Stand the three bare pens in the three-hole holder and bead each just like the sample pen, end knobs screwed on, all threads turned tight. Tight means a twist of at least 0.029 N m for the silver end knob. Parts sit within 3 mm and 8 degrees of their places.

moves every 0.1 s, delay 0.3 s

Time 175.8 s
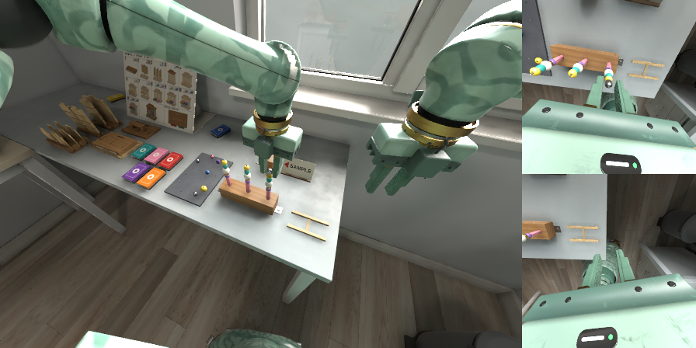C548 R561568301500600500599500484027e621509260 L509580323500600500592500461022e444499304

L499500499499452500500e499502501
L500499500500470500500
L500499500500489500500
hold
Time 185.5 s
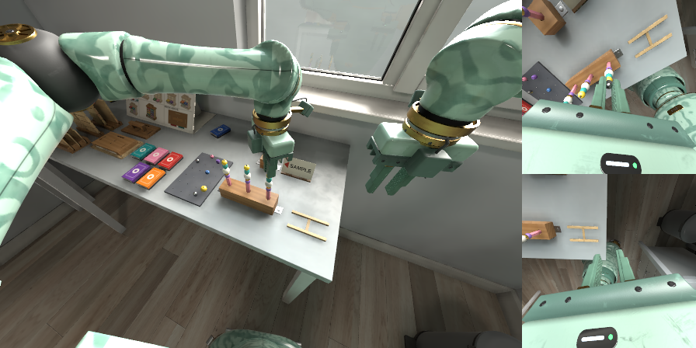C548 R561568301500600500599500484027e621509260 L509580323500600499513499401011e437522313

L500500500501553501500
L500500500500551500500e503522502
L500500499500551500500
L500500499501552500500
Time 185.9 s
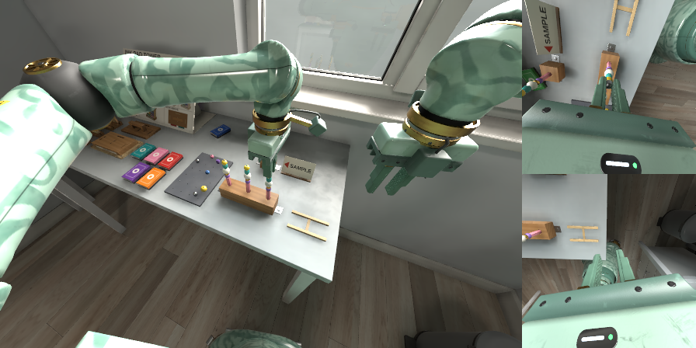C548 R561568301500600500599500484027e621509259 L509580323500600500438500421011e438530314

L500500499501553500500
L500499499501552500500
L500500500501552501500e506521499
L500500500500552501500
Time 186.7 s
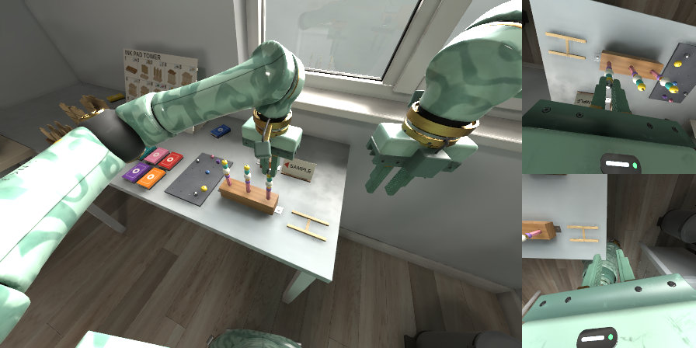C548 R561568301500600500599500484027e621509260 L509580323500600500422500562011e441546314

L500499500500552501500e501500500
L500499499500548500511
L500499499500531500500
L500500499
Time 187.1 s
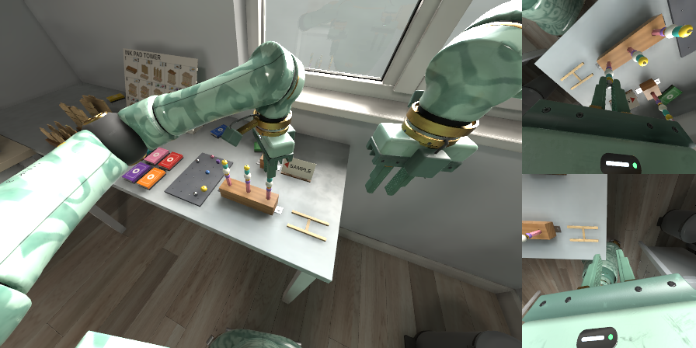C548 R561568301500600500599500484027e621509260 L509580323500600500479500598011e441547314

hold
L500500500501496500500
L500499500500478500500
L500499499500458500500
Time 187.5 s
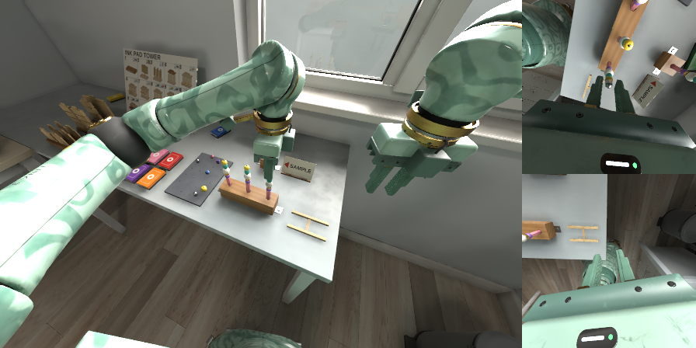C548 R561568301500600500599500484027e621509260 L509580323500600500525501597022e442548314

L499499499500449499500
L499499500500448499500
L500499500500448499500
L500499499500448500500
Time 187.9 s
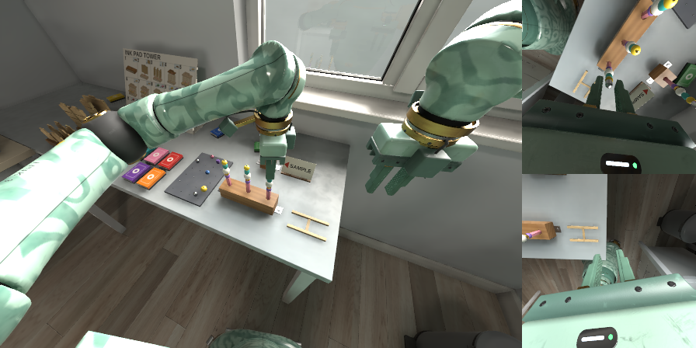C548 R561568301500600500599500484027e621509260 L509580323499600500483500599022e440543314

L500499499500448500500
L500499499500448499500
L499499500500448499500
L499499500499448499500
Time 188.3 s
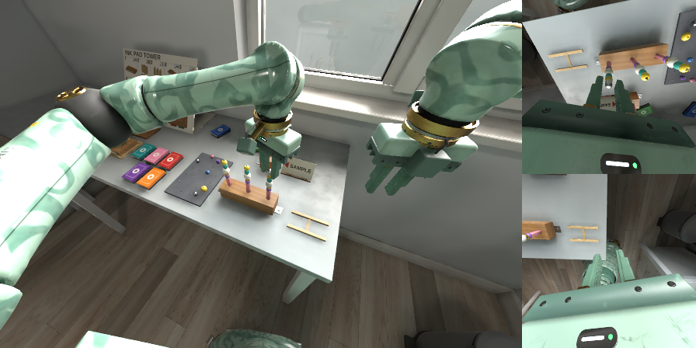C548 R561568301500600500599500484027e621509260 L509580323500600500424500565022e438536314

L500499499499448500500
L500500499500448500500
L500500499500448500500
L500499499500448499500
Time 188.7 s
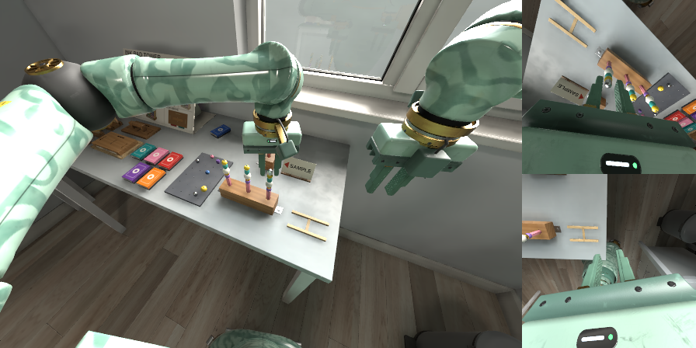C548 R561568301500600500599500484027e621509260 L509580323500600500400500492022e437527314

L500499500500448499500
L499499500499448500500
L499499499499448500500
L500499499500448500500
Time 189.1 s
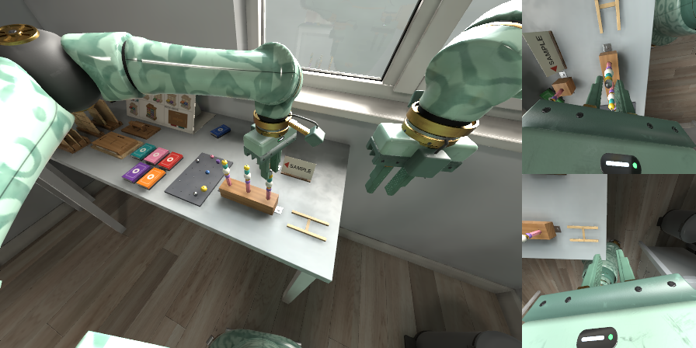C548 R561568301500600500599500484027e621509260 L509580323500600500443500418022e438516311

L500499499500448500500
L500499499500448500500
L500500499500448499500
L500499500500448499500
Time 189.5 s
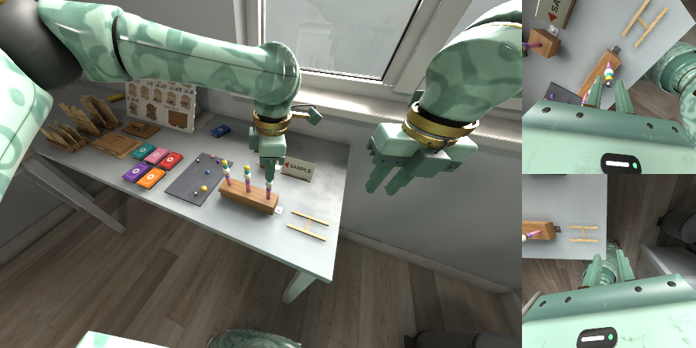C548 R561568301500600500599500484027e621509260 L509580323500600500508500400022e440510309

L499499500500448500500
L500499499500449500500e505489494
L500499499500448499500e500498499
L499500500500448499500e499500500
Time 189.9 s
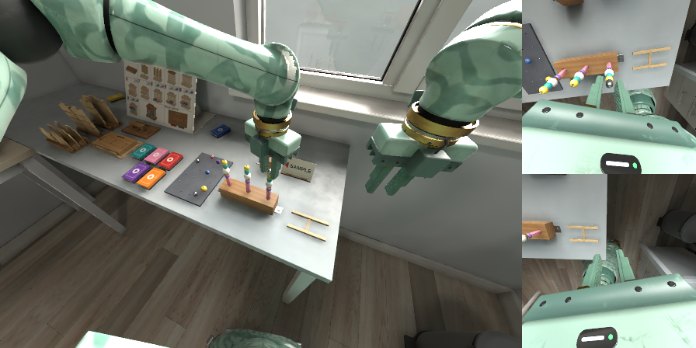C548 R561568301500600500599500484027e621509260 L509580323500600500577500436022e443502306

L499500500500447500500e500500500
L500499499500451500500e499502501
L500499499500470499500
L500500500500490499500
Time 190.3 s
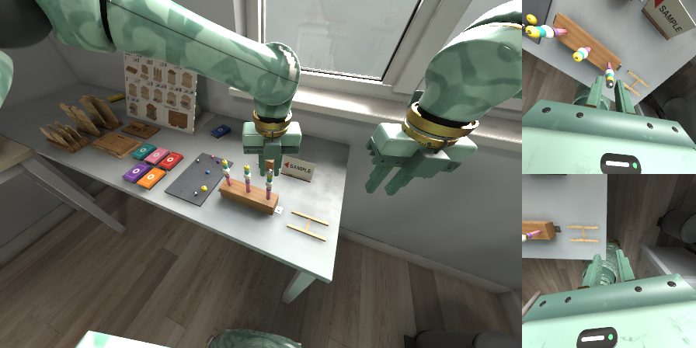C548 R561568301500600500599500484027e621509260 L509580323500600500600500509022e444499304

hold
hold
L500499499500500500485
hold
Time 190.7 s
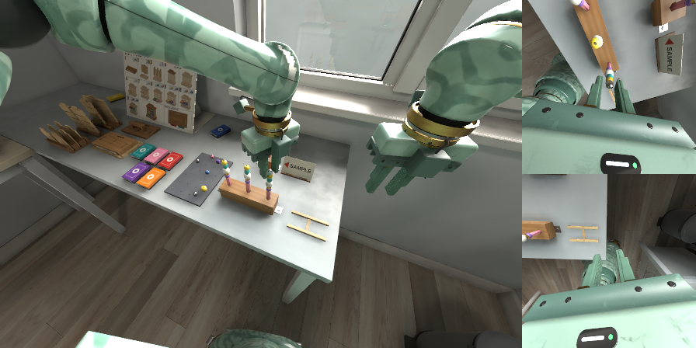C548 R561568301500600500599500484027e621509259 L509580323500600500585500553022e444499304

L500500499
hold
L500500499500504500500
L500500500500522501504
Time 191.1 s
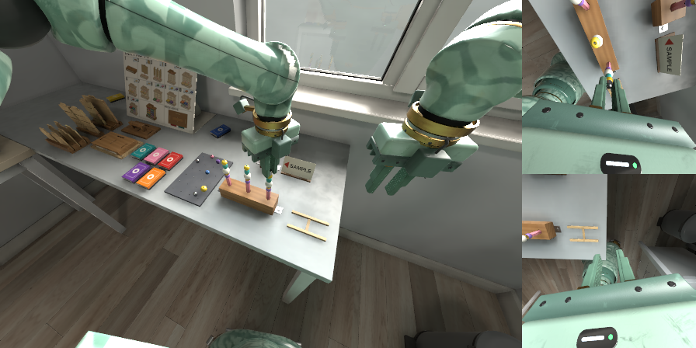C548 R561568301500600500599500484027e621509260 L509580323500600500585500553012e444499304

L500500500500541501500
L500500500500551500500
L500499499500553500500
L500499499500552500500
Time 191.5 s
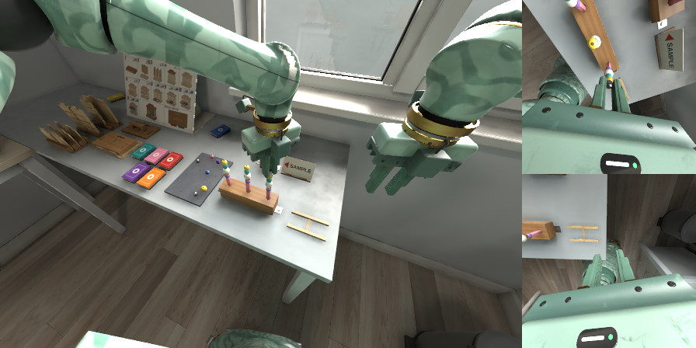C548 R561568301500600500599500484027e621509260 L509580323500600500591500541012e443501305

L500500499500552501500
L500500500500552501500
L499500500500552500500
L499500500501552500500
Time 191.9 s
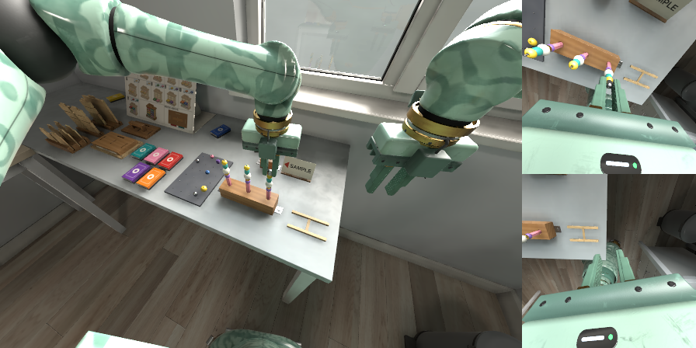C548 R561568301500600500599500484027e621509260 L509580323500600500594500465012e440510309

L500500499501552500500
L500499499501552501500
L500499500501552501500
L500500500500552500500
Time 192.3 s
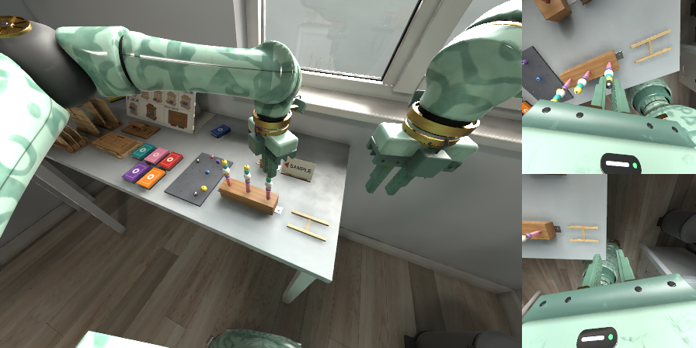C548 R561568301500600500599500484027e621509260 L509580323500600500541500409012e438519312

L500500499500552500500
L500500499501552500500
L500500499501552500500e503522502
L500500499501552501500
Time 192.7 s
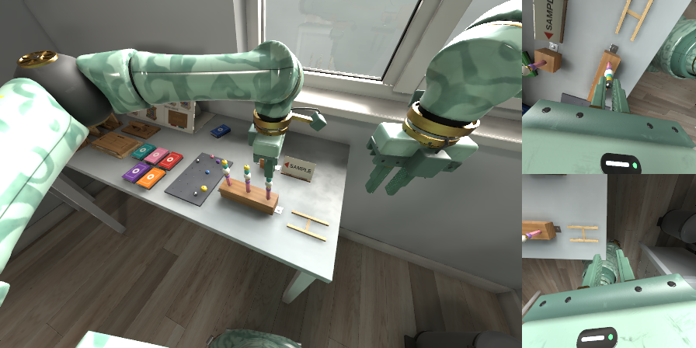C548 R561568301500600500599500484027e621509260 L509580323500600500465500406012e437527314

L500500500501552501500
L500500500500552500500
L499500499500552500500e504522499
L499500499501552500500
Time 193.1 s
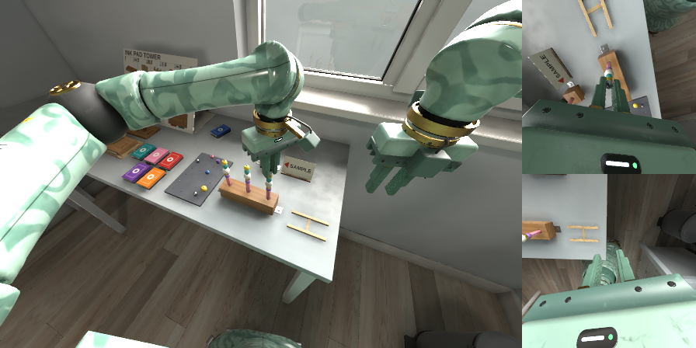C548 R561568301500600500599500484027e621509260 L509580323500600500405500468012e439537314

L500500499501552500500
L500500499500553501500e504508500
L500499500500550501500e502501500
L500499500500538500500
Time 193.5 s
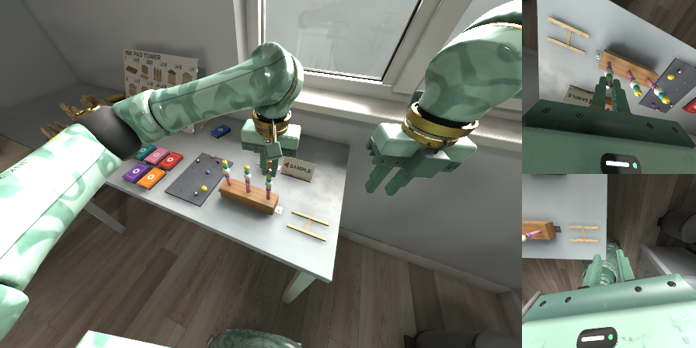C548 R561568301500600500599500484027e621509260 L509581323500600500406500535012e440545314

L500499499501525500500e500501500
L500500499501518500500e499497501
L500500500500517500500
L500499500500517500500e500500500
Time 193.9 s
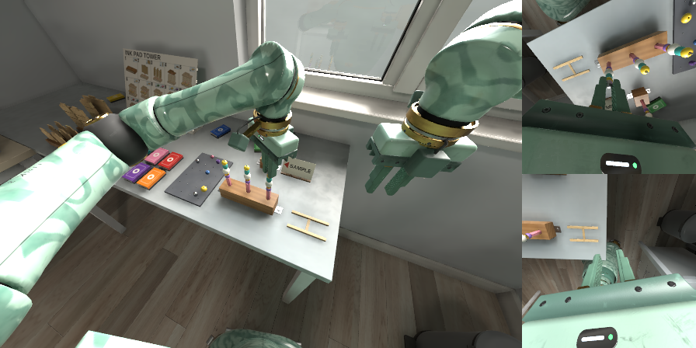C548 R561568301500600500599500484027e621509260 L509581323500600499452500587012e441548314

L500499499500519500500e499498500
L500499499500531500500e499498500
L499500500500541500510
L499500500500529500500
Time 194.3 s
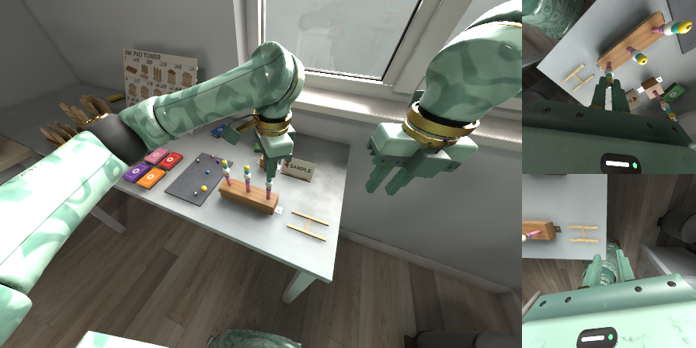C548 R561568301500600500599500484027e621509260 L509580323500600500481500598012e441546314

L500500499500511500500
hold
L500499499501496500500
L500499500500478500500
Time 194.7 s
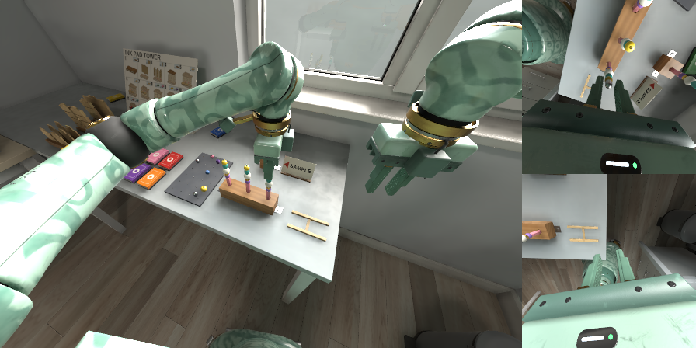C548 R561568301500600500599500484027e621509260 L509581323500600499524501597022e441548314

L500499500500459500500
L500499499500449500500
L500499499500447499500
L500499500500448499500
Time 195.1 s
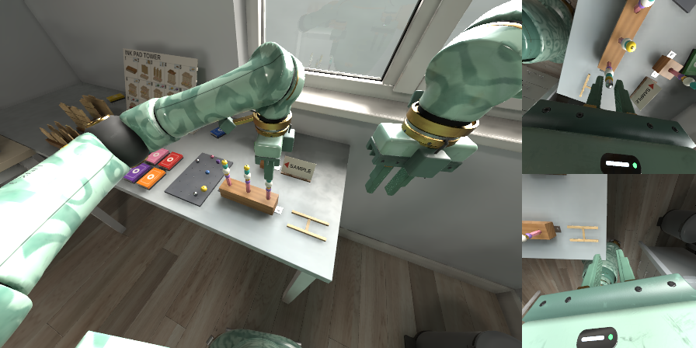C548 R561568301500600500599500484027e621509260 L509581323500600500511500599022e441547314

L500499500500448499500
L499499499500447500500
L499499499499448500500
L500499499499448499500
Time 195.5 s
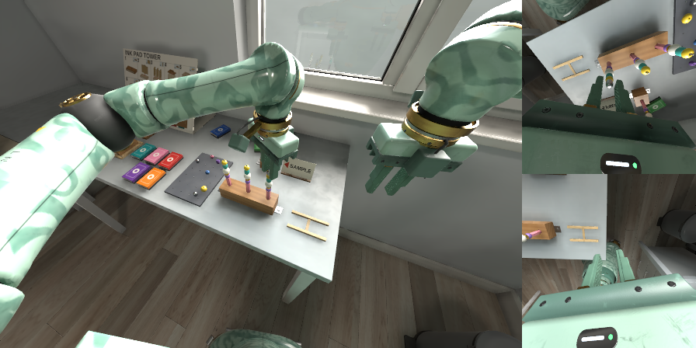C548 R561568301500600500599500484027e621509260 L509581323500600500439500579022e439538314

L500500500500448499500
L500500500500448500500
L500499499500448500500
L500499499500448500500
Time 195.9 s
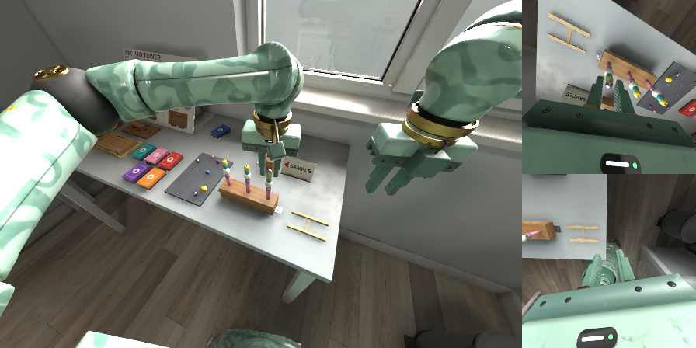C548 R561568301500600500599500484027e621509260 L509580323500600500401500511022e437529314

L500499499500448500500
L500499500500448499500
L500499500500449499500
L500499499499448500500
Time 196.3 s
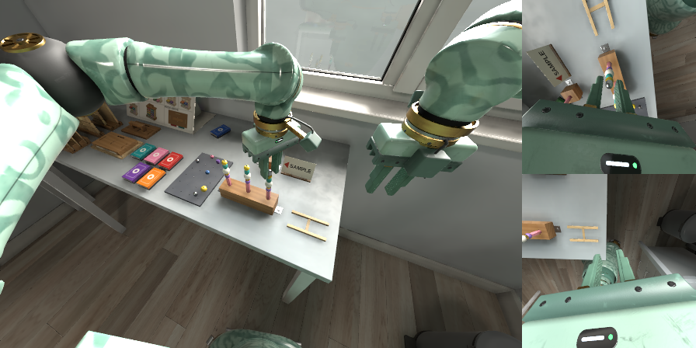C548 R561568301500600500599500484027e621509260 L509581323500600500428500430022e438518312

L500499499499448500500
L500499499500447500500
L499499500500448499500
L499499500500448499500
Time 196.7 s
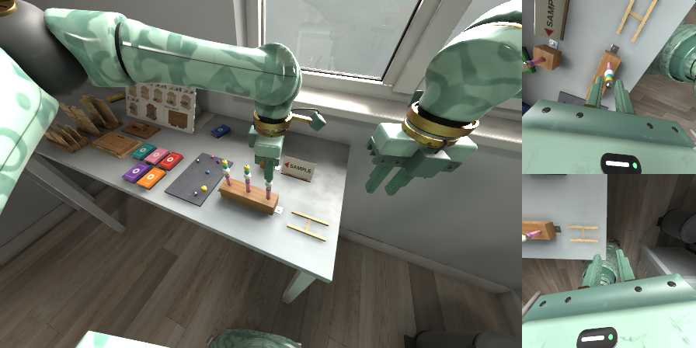C548 R561568301500600500599500484027e621509260 L509581323500600500488500401022e439512310

L500499499500448500500
L500499499500448500500
L500499500500448500500e505491495
L500500500500448499500e501498499
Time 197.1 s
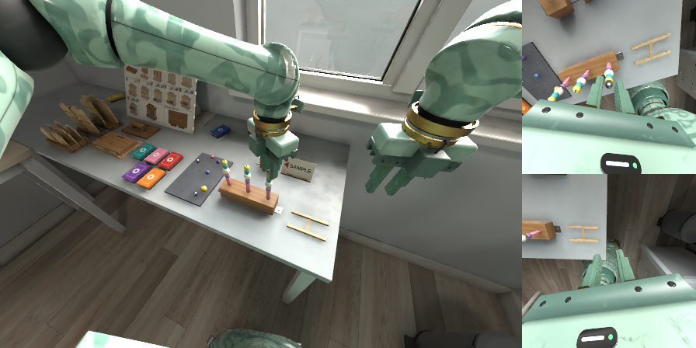C548 R561568301500600500599500484027e621509260 L509580323500600500570500429022e443502306

L500500499500448499500e500500500
L500499499500448500500e499500500
L500499499500451500500e498505503
L500500500500469499500
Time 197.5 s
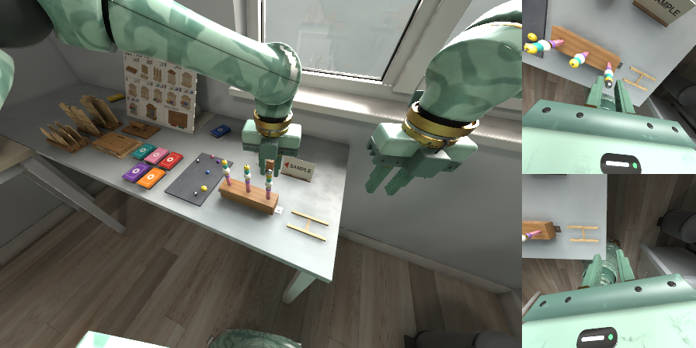C548 R561568301500600500599500484027e621509260 L509581323500600500599500489022e444499304

L499500500
L499499499500499500500
L500499499
L500499499500500500486
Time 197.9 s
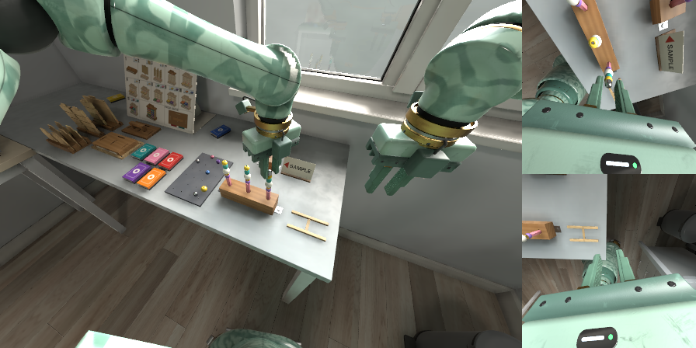C548 R561568301500600500599500484027e621509260 L509581323500600500585500552022e444500305

hold
hold
hold
L499499500500504500496
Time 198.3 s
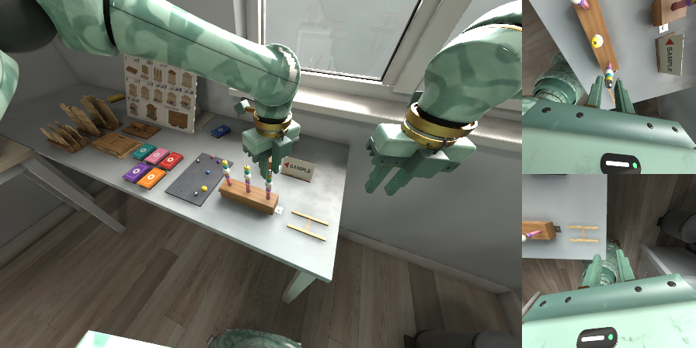C548 R561568301500600500599500484027e621509260 L509581323500600500585500553012e444500305

L499499499500521500500
L500500499500540500500
L500500500500549501500
L500500500500550501500
